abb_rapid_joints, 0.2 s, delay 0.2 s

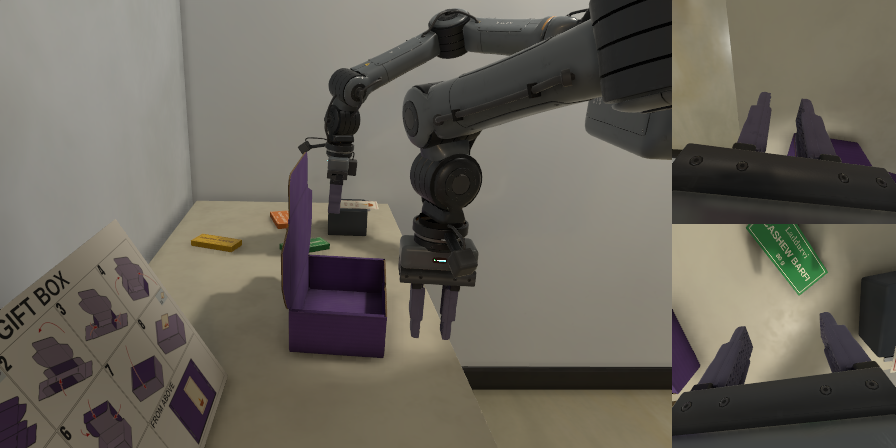R joints 98 43 -125 79 -58 10 -57, 565 -360 133, 7 2 -100, 7 -100 -2, 74. L joints 93 52 -111 122 -73 -8 69, 380 250 151, 0 0 -100, 100 2 0, 30. Torso joints 460. Base. Camera 466 879 510, 7 -94 -33, -100 -8 3
T_ROB_R: MoveAbsJ [98.3,43.3,-125.4,79.1,-57.9,10.1,-56.6], vmax, fine, tool0;
T_ROB_R: g_MoveTo 73.9;
T_ROB_L: MoveAbsJ [93.4,52.2,-111.5,121.8,-73.0,-8.2,68.9], vmax, fine, tool0;
T_ROB_L: g_MoveTo 29.8;
Set_torso [459.9];
Set_base [0.0,0.0,0.0];

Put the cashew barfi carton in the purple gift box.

T_ROB_R: MoveAbsJ [93.0,36.4,-125.4,61.1,-55.6,18.1,-89.9], vmax, fine, tool0;
T_ROB_R: g_MoveTo 79.9;
T_ROB_L: MoveAbsJ [93.6,52.4,-111.3,122.1,-73.3,-7.9,69.0], vmax, fine, tool0;
Set_torso [457.4];
